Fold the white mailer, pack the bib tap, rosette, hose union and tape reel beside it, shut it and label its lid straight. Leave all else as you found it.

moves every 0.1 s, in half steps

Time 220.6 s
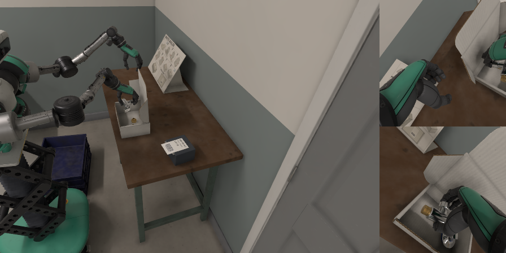C539 R428696536500600500587500549053t515515624i521582625m504584625r488577621l473579609e396644439 L429662578500600500401500510041t515482624i521425625m504425625r487425622l472423609e340662566

R499596503
R501576502
R498554501e492544502
R497538499
R497524499
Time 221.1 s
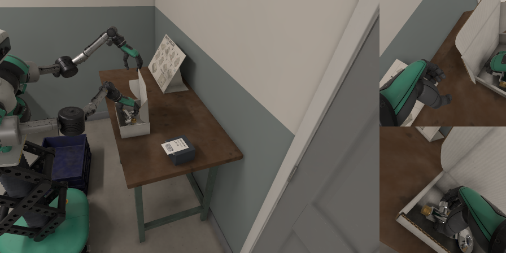C539 R428714536500600500587500549053t515515624i521582625m504584626r488577621l473579609e394657440 L429662578500600500401500511041t515482624i521425625m504425625r487425622l472423609e340662566

R500516500
hold
hold
Rt503535490i499478497
R499498498
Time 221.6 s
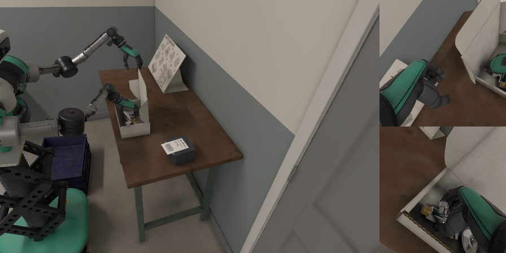C539 R428717537500600500587500549053t515515624i521582625m504584625r488577621l473579609e394658440 L429662578500600500401500511041t515482624i521425625m504425625r487425622l472423609e340662566

hold
hold
Rt502527494i499483498m500490498
Rt500509499i500494500m500496500
Rt500499500i500501500m500501500r500501500l500501500
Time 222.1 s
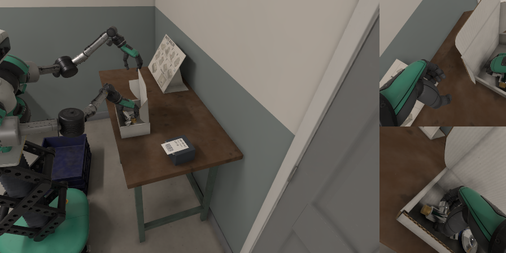C539 R428717536500600500587500549054t516515624i521583626m504584626r488577621l473579609e394659440 L429662578500600500401500511041t515482624i521425625m504425625r487425622l472423609e340662566

Rt500499500i500501500m500501500r500502500l500502500
Rt500499500i500502500m500502500r500503500l500503500
Rt500499500i500502500m500502500r500503500l500503500
Rt500494500i500505500m500505500r500507500l500507500
Rt500488500i500510500m500510500r500512500l500511499
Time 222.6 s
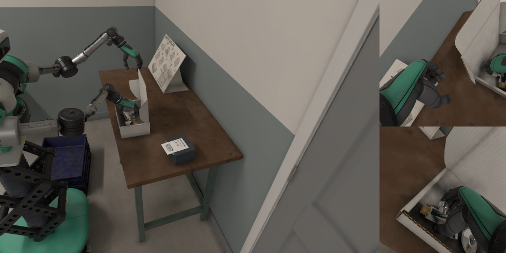C539 R428717536500600500587500549062t516511625i521587626m504588626r488581621l473584609e394658440 L429662578500600500401500511041t515482624i521425625m504425625r487425622l472423609e340662566

Rt499490500i500507500m500507500
Rt499495500i500502500m500502500r500506500
Ri500498500m500497500l500501500
Ri500498500
hold
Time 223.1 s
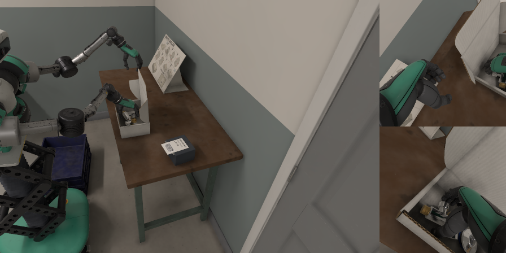C539 R428717536500600500587500549076t515502625i521592626m504592626r488591622l473592608e394658440 L429662578500600500401500511041t515482624i521425625m504425625r487425622l472423609e340662566

hold
R500498500
R500488500
R500474500
R499452498
R499430498
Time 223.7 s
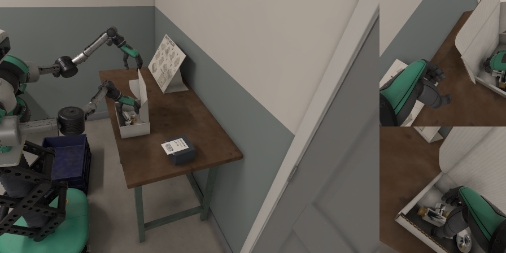C539 R428712536500600500587500549076t515502625i521592626m504592626r488591622l473592608e394657440 L429662578500600500401500511041t515482624i521425625m504425625r487425622l472423609e340662566

R500408500
R500404500e505452497
R500434500
R500472500
hold
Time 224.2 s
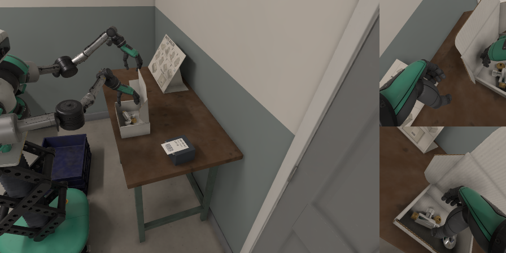C539 R428695536500600500587500549076t515502625i521592626m504592626r488591622l473592608e395648439 L429662578500600500401500511041t515482624i521425625m504425625r487425622l472423609e340662566

R500500500
hold
R494476492502498499500t500504500i500496500m500496500r500495500l500496501 L485484514501498493500t500505500i500494500m500495500r500494500l500494500
R484436477505496497500 L461460542501494484500t500510500i500490500m500490500r500490500l500490500
R477402464510496497500m500495500r500495500 L442440566501490472500i500491500r500491500
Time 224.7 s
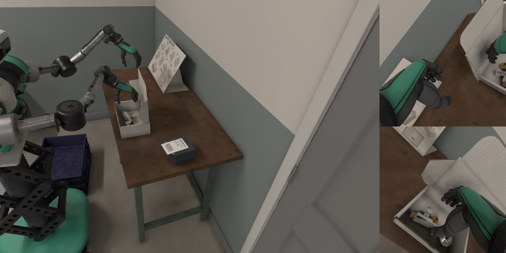C539 R427687534501600502586498550069t515505625i521588626m504588626r488587622l474585610e397647436 L425657584507600500401507508055t515488624i521418625m504418626r487418622l472415610e337662568

R473390460510496497500t500504500i500497500m500496500 L436434571501488468500
R477388460510496497500t500502500i500499500m500499499l499503499e518454452 L441440564502488465500l500499500
R483388459510494497500t501513500i500494500m500497499e515452450 L452450552501486463500
R489390456512494496500t500500499i500501500m500499500 L466470531502488465500
R492394454512494496500t500508500i500496500m500497500 L480490508501490470500
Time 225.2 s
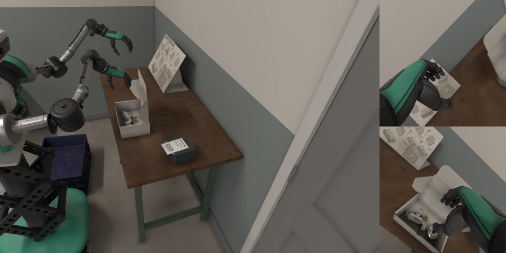C539 R422659524505599512584489553059t515512624i521585626m504584625r488585622l474584611e402636423 L414645596537593504407537498061t515491624i521415625m504415625r487415622l472413609e321667574

R498406456513492495500t499496500i500501500m500501500 L491510478502492477500
R504422460513492495500t500497500m500501500l499503499 L499526451501492479500
R512446462515492494500l499504499 L506538425501494484500
R520470465519490493500l499503499 L511546409499494485500
R531490464524486490500l499504499e510526427 L516550400500496487500
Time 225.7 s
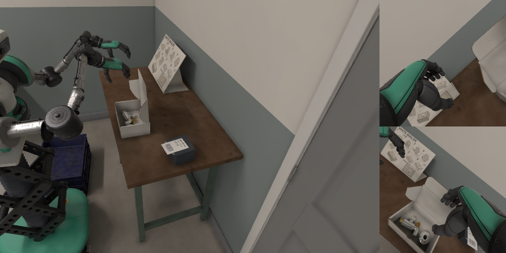C539 R424644515509596527579477557062t515509624i521585626m504585625r488585622l473585610e404634410 L416653581552585508415552493061t515491624i521415625m504415625r487415622l472413610e311682570

R543500462529484490500 L519552396501496488500
R552502466532482488500 L520552395501496488500
R556504478534482487500l499502499 L520552395501496488500
R556504505530486489500l499502499 L521552397501496488500e505558448
R561502536520490494500 L522550399501496488500
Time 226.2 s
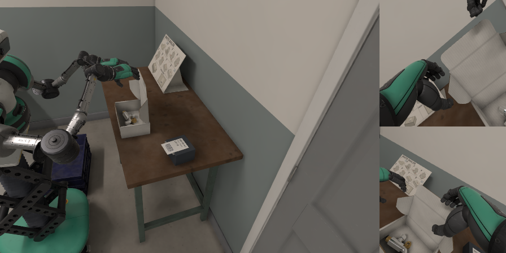C539 R438644511513584552567454558062t515509624i521585626m504585625r488585622l473586610e405646393 L421666555560579511421561490061t515491624i521415625m504415625r487415622l472413610e309696560

R567502565510494497500l500502499 L525552400501496488500
R573500581505498497500 L526550401500496487500
R563504574504500498500 L524548402502496486500
R538510548504500498500e497494547 L524544407501494484500
R515532520l499503499 L526534424502494481500
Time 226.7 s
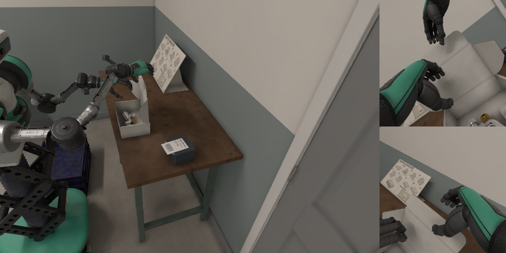C539 R452646527513582556565451558062t515509624i521585626m504585625r488585622l473584610e405646409 L428677531569571514430570487061t515491624i521415625m504415625r487415622l472413610e311709542

R496560502 L528522450503496480500
R491564496l499503499 L540508482504498478500
R495538498l499504499 L558496513504500473500
R498510501l499503499 L556490525504500478500
Rl499504499 L532494518503500487500
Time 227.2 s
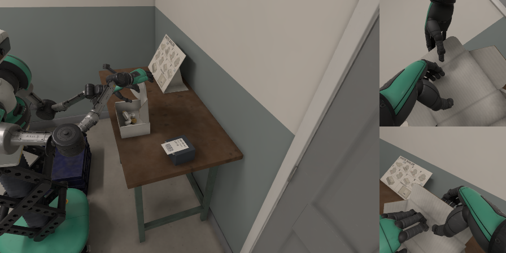C539 R451656527513582556565450557062t515509624i521585626m504585625r488585622l473585610e405652407 L440677530581557517445582489061t515491624i521415625m504415625r487415622l472413610e314713532

hold
hold
Rl500502499
Rl500502499 L501500502
R493502499 L510498506
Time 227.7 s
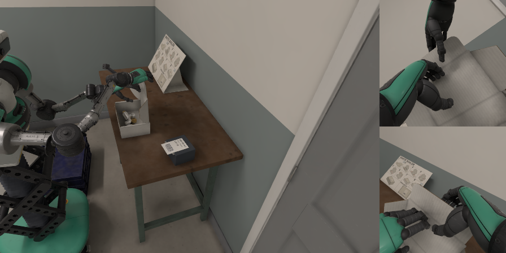C539 R451655526513582556565450558062t515509624i521585626m504585625r488585622l473586610e405652407 L440677530581556517445583489061t515491624i521415625m504415625r487415622l472413610e315713531

R486504494l499502499 L517496507501500497500
R478506491 L516496505
R474506489l499502499 L508498503501500497500
R469504489 L503498501
R465504489i500498500
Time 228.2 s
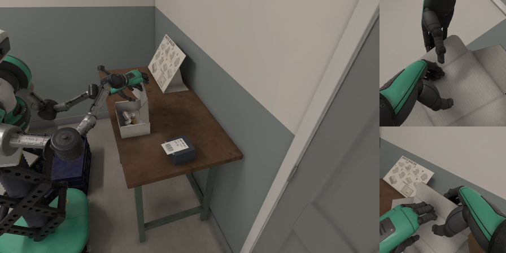C539 R445657524513582556565450557063t515509624i521588626m504585625r488585622l473584611e405653404 L443677531582554517447584489060t515491624i521415625m504417625r487416621l472413610e317713531

R465508489l499503499 L501502502
R468514490l499504499 L503508501m501497500r500498500
R470518490i501493500l500503499 L504516503r500497500
R473524491i501491500l499504499 L505524502m501496501
R477528494498502501500i501489500m500498500e498508487 L506532504m500496501r500497501
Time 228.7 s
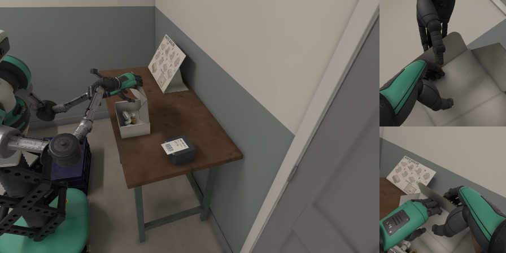C539 R438660521514582556565450557065t515509624i521590625m504587625r488585622l473586610e405657400 L442679531583553518448585490061t515492624i521415625m505416625r488415621l472413610e315713530

R478532496494504501500i501489500m500497500l499503499 L506540504
R481532498488508499500i501489500l500502499 L506544504m499497501
R486534498482510500500m500496500l500502499 L505546502m499497501
R489532501479512498500i500491500l500501499 L507544501
R493532504477514498500m500494500l499502499 L508542503
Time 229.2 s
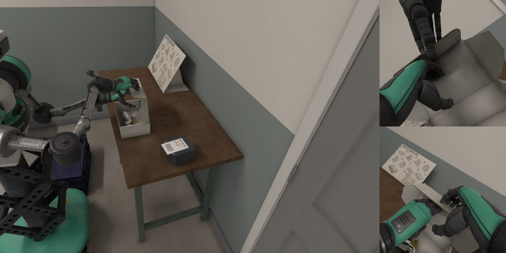C539 R434666521519586547568454557061t515509624i522581625m504589625r488586622l473586610e405657401 L442687531583553518448585489062t515492624i521415625m504414626r488414622l472413610e312715526

R498534505476516497500i499497500 L506542504
R501532506477516498500i499502500m500491499 L506538504e493502504
R502524504484510499500i499506500r499498500l499503499 L505528502m500499500e496500509
Ri500506500m499491499l499504499 Lr499500500
Ri500504500l500503499
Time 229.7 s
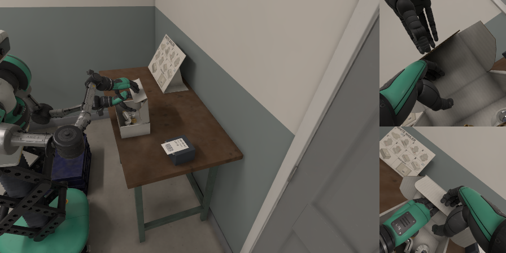C539 R434670521526591533572459556059t515509624i521583625m504581624r487588621l473585610e405654407 L443694531582554517447584489062t515492624i521415625m504413626r488413622l472413610e310716525

Rm499498500r500496500l499504499 Lm500501500
Rm500501501 Lr500501499
Rm500502501r500495500
Rm500503501l500502499 L503500501
Rm500504501 L503500501m500501500
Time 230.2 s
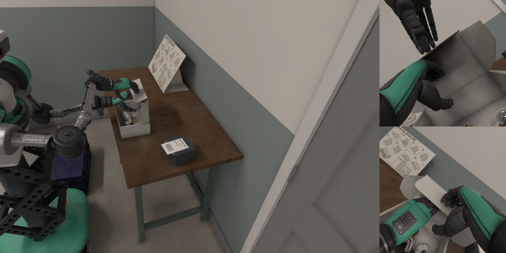C539 R434670521525591532573460556059t515509624i521584625m504581625r487584621l473588610e405654408 L443694531582554517447584489062t515492624i521415625m504414626r487415621l472413610e310716525

Rm500504501
Rm500504501l500501499
Rm501504501r500502500l499502499
hold
hold
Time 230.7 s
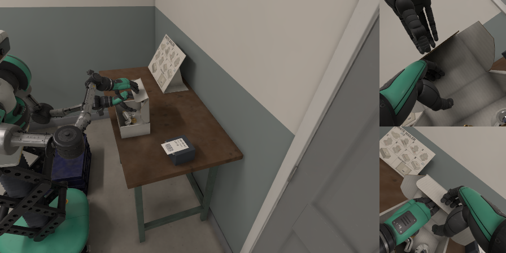C539 R434671521525591532573460556062t515509624i521584625m504586625r487585621l473585610e405654407 L443694531582554517447584489061t515492624i521415625m504415626r487415621l472413610e310716526

Rl499503499
hold
hold
R504490498509490504500 L456496502499502507500
R510472497522482507500 L412490505497504515500
R526448502530476507500m499500500 L395482514495506521500
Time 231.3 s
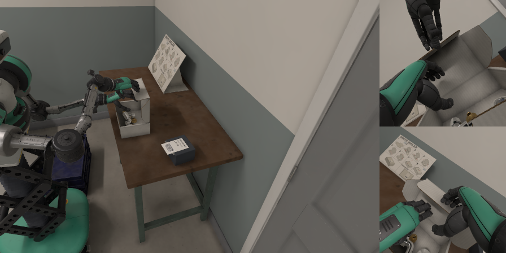C539 R435667521520588542569457557062t515509624i521584625m505586626r487585621l473584611e405656404 L432693532579560515441580489061t515492624i521415625m504415626r487415621l472413610e303715531

R534436505530478507500m499499500l499503499 L405478526493508522500
R517438485522484507500l499504499e500488464 L425476550487516523500
R490450458514490509500m500499500l499503499e498486445 L439474570480522522500
R487466439509490509500l499504499 L445466582475526522500
R503486436505486511500 L449464580475526522500
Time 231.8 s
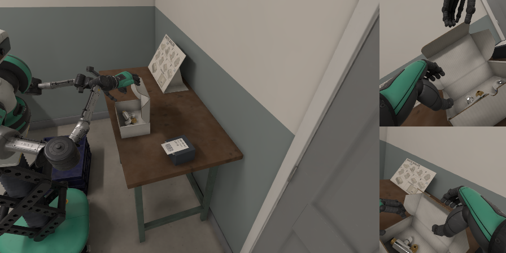C539 R436655515510582557565452558061t515509624i521584625m504585626r487585621l473585610e404654393 L416689544569573497427568489061t515492624i521415625m504415626r487414621l472413610e286695561

R527496439504484512500 L464462566478522518500
R542504447503486510500l500502499 L478470549482516514500
R550506449503486510500l500502499 L483476542484514513500e484370540
R550506454503486510500 L491476536486514512500e498394526
R549504455505486509500l499502499 L501472529486514512500e511430517
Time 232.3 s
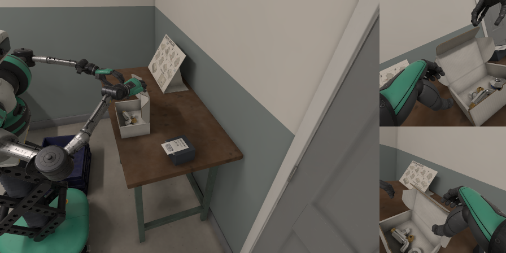C539 R446655501494580560561455565061t515509624i521584625m504585626r487585621l473585610e402655383 L409681556556579473417556493061t515492624i521415625m504415626r487414621l472413610e278658577

R546506458504486507500 L507472526487516509500e519462511
R545510461504488507500 L507470526486516507500e522476507
R537512476503490505500 L509476522489514505500e521488505
R525516492502494504500l500503499 L511478517493510504500e522502504
R519516502503496501500l499504499 L512482514495508503500e521522502
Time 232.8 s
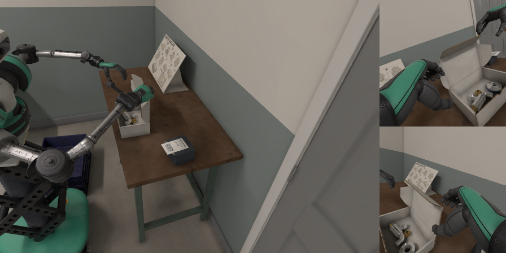C539 R455657494486578561558456569061t515509624i521584625m504585626r487585621l473584611e402658383 L411675561548579461414551498061t515492624i521415625m504415626r487414621l472413610e284653579

R517516502503498501500l499503499 L511482512494508501500e522536500
R517518502504498503500l499504499 L511486512495508503500e528548497
R520514503504496503500 L514484513495508503500
R520516503504496503500 L514486513495508503500
R519516502503498501500l500503499 L512484514496508502500
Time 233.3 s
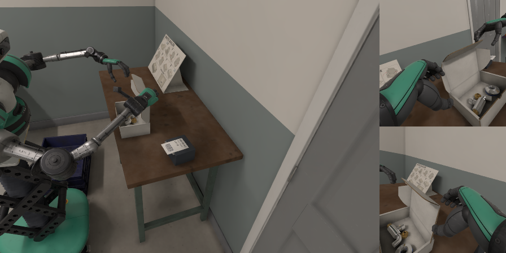C539 R460662495483575563556455569061t515509624i521584625m504585626r487585621l472588610e402661387 L414671564543578454413549502061t515492624i521415625m504415626r487414621l472413610e291663579

R524528508505496502500 L519480524493512504500e558546490
R540552516511490503500 L538470543487520505500
R535570525512490505500 L565476548483528506500
R507564528507494505500 L592496534486528503500
R486540521 L601516509491524500500
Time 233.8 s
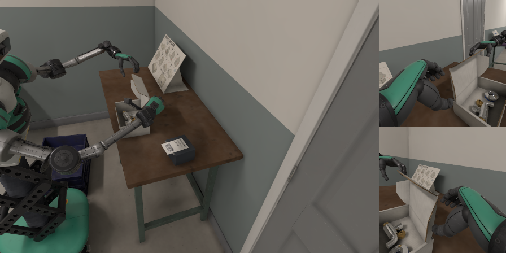C539 R465674500477571567554452569061t515509624i521584625m504585626r487585621l473589609e402668398 L428667573529573438413547513061t515492624i521415625m504415626r487414621l472413610e318670574

R484514508 L597528488495518498500
R491502500 L578532476496514497500
L541540466
L509538469499502498500
L493524481
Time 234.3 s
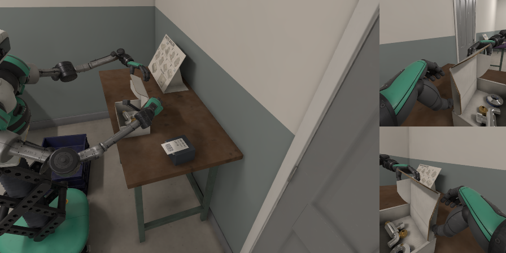C539 R464676500477571567554452569061t515509624i521584625m504585626r487585621l473589609e401670397 L441676565524571433415548520061t515492624i521415625m504415626r487414621l472413610e339668565

hold
hold
hold
hold
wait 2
L498498501
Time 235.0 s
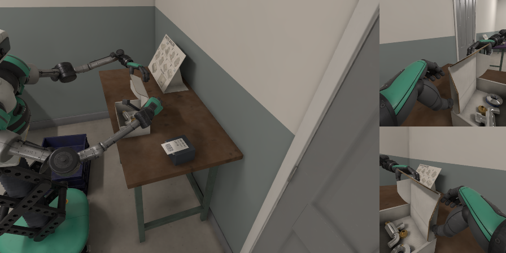C539 R463675501477571567554452569062t515509624i521584625m504585626r487585621l473589609e401669397 L440676565525570433415548520061t515492624i521415625m504415626r487414621l472413610e337670565

hold
hold
hold
R488500515 L499498480
R476498528 L500498462
R465500536501500497500 L499500449502500499500
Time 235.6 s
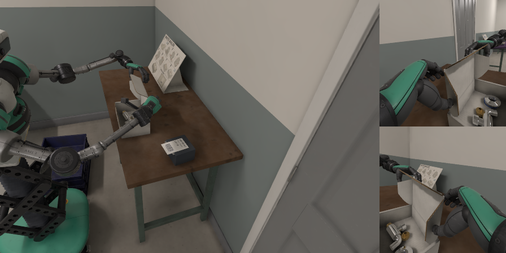C539 R461675504477571567554452569062t514508624i521584625m504585626r487585621l473589609e401670398 L440676560525571434415548520062t514492624i521415625m504415626r487414621l472413610e336672565

R463500533502500495500e498504492 L493500452503500496500
R458506519505500488500 L483504457503500489500t501499500e458528510
R455510505508500480500 L471508465504500482500
R452518491510500475500 L458516475507500474500t502498500
R452522484511500469500t503501500 L451522478510500470500
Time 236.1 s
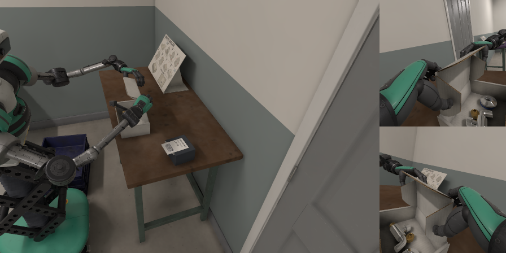C539 R451678506488570571546441566062t513508624i521585625m504585626r487585621l473589609e399674391 L434678552535570437422559523061t514492624i521415625m504415626r487414621l472413610e325680567

R452528482513500469500 L451528483510500468500
R457532482513498469500 L455532487512500467500
R463538481513498469500 L458538492512500467500t503499501
R467542479512500467500 L461540495512500467500
R471544479512500467500t502501501i500497501 L465544498509500466500
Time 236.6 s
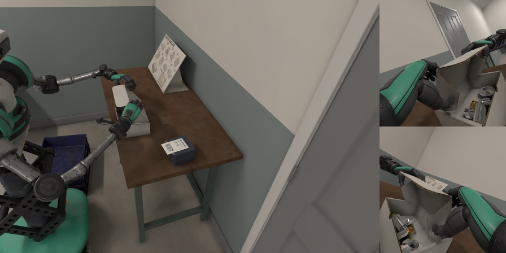C539 R442686502507563577526424559063t515509624i521587625m504585626r487585621l473589609e389687382 L424686550555563445442576530061t515490625i521414625m504415626r487414621l472413610e309691564

R477544481511500469500t502500501 L470544499510500468500t502500500i500501500
R487530489508500480500i500495500 L480530501508502480500
R495514496t501501500i500500499r500499500l500499500 L494512501503502492500t501501500
Rt500506500i500499500m500498500r500497500l500495500 L501502502t499501500
Rt500512499i500497500m500497499l500496500 Lt498501500i500502500
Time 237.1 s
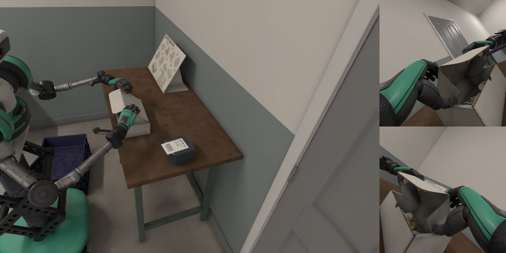C539 R440691500515558580517419556060t515511625i521588625m504584626r487583621l474583611e381696382 L421691550562558447452582533061t516491625i521414625m504415626r487414621l472413610e305698559

Rt500506499i500497500m500498499l499499499
Rt500505500i500495500m500497500r500497500l499500498
Rt501503500i500494500m500497500r500496500l499499498
Rt501502500i500495500 L503502501i500503500
Rt501501500i500496500r500497500 L507506501
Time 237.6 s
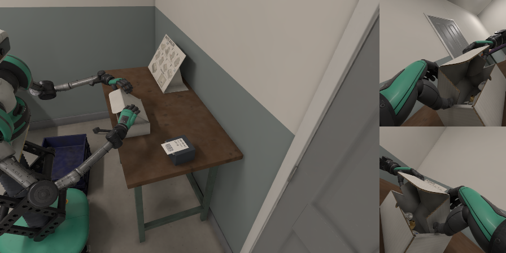C539 R440691500515558580517419556054t515515624i521586625m504580625r487579621l473580609e381696382 L422691550562558447452581533061t515491625i521414625m504415626r487414621l472413610e305698559

R494480492496502502500t501500500i500497500 L512510501
R484442477491506505500r500499500e537426436 L512512501
R477422469488512506500i500498500m500501500e549388416 L510510502
R475432473487514509500t500496500i500499500m500504501r500507500l500506500e536398434 L507508501
R476452483488514511500t500494500i500501500m500505501r500508500l500505500 L509510500t499502499
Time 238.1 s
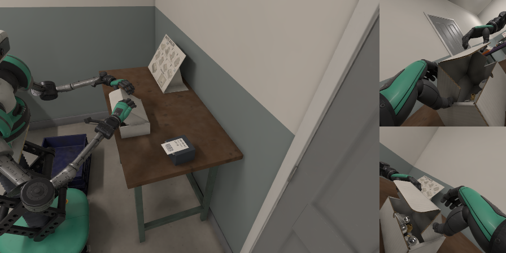C539 R435678494517565574525425561056t515512625i521584625m504582625r487581621l473583609e388679369 L424693550562558446452582533060t516489625i521415625m504415626r487414621l472413610e308698558

R483466493489512510500m500504500 L509510500
R494484496l500503500
R500496500497502504500 Lt498504500
Lt498505500i500503500
R503500501 Lt497506500
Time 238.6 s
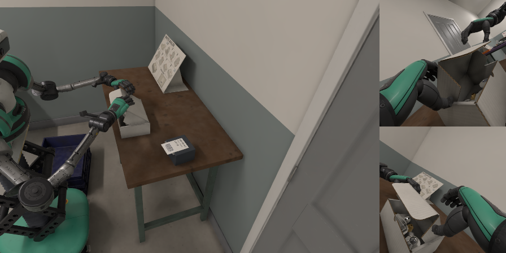C539 R433675494518569570530428563062t515509625i521585625m504585625r487585621l473588609e388678368 L424693551562558447452581533059t516488624i521415625m504415626r487414621l472413610e309698558

L503500501t497506500
Lt497507501
hold
R500500500 L500504500t497506500
Li500502501
R497498504496502502500 L500506500
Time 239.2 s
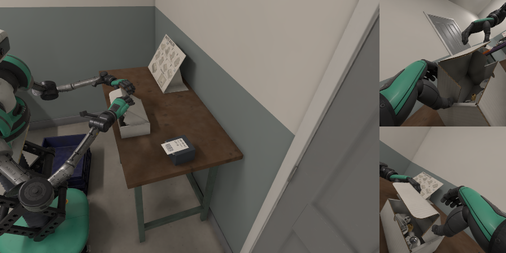C539 R433675493518569570530428563062t515509625i521585625m504585625r487585621l473587609e388678368 L425693551562558447452581533060t515490625i521416625m504415626r487414621l472413610e309698558

R491490509488512508500 L502510499t497507499
R484480513480520513500 L502514499i500502500
R483474515475526517500 L504516498
R484478517475528517500 L504518498
R488486524475528517500 Lt497509500
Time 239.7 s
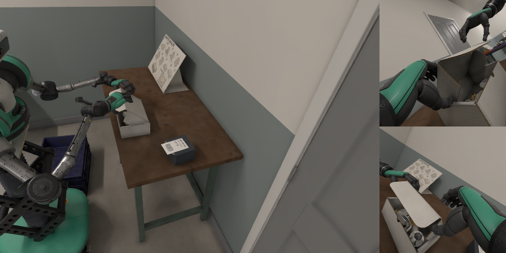C539 R429672496519581555548443567062t515508625i521585625m504585625r487585621l473587609e391680377 L425693551562558447452582533059t515488624i521414626m504415626r487414621l472413610e309698558

R491494531474526515500
R492500538472526516500 Lt497511499i500504499
R490504541473526518500 Lt497512499
R487504545473526518500 Lt497513499
R487506549472526516500 Lt497514500i500505500
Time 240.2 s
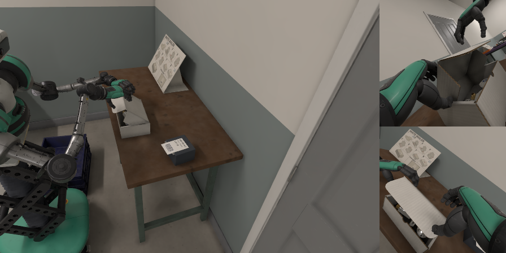C539 R426672504516594532570467563062t515508625i521585625m504585625r487585621l473587609e399675398 L425694551562558447452581533058t515488624i521414625m504415626r487414621l472413610e309698558

R485508562472526516500 Lt497514499
R485510571474526515500 Lt497515499
R486510573474526515500
R489508562479524511500 Lt497515499
R495508539487520502500e490470559 Lt497516499i501505500
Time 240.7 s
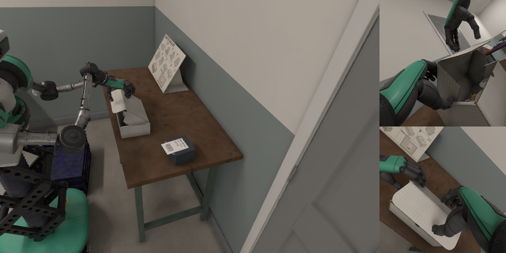C539 R422674519506600508586491551062t515508625i521585625m504585625r487585621l473587609e399665426 L425693551562558447452581533059t515489624i521415625m504415626r487414621l472413610e309698558

R500512518499514489500
R502522504508506476500 Lt499509500i500504501m500501500r500503501l500502500
R502532499514502470500 Lt500500501i500505500m500502499r500506501l500506500
R504540500517500471500 Lt500495500i500506500m500503499
R511542503513498477500 Lt500498500i500505500m500501500
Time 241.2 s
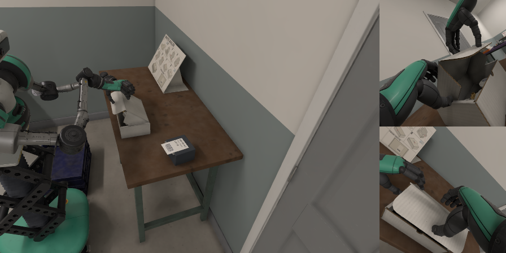C539 R423680521525596513586472544063t515507624i521585625m504585625r487585621l473587609e398669424 L425694551562558447452581533054t516485625i521415625m504417625r487419622l473418610e309698558

R522542507504498491500t500501500 Li500507500m500503500r500505500l500504500
R532538510495500507500t500502500 Ll500504500
R541534515489500522500 Lm500503500r500505500l500504500
R540530516487500527500t500503500 Lt500503500
R528528510491500518500t499504500 Lt500504500
